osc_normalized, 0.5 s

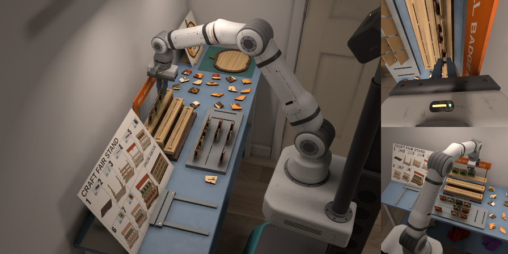R 679 -76 982, 8 0 -100, 99 13 8, 12. Camera 1 1181 2010, 31 -69 -65, -92 -40 -1

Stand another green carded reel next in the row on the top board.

[0.004, 0.000, -0.038, 0.000, 0.000, 0.000, 1.00]
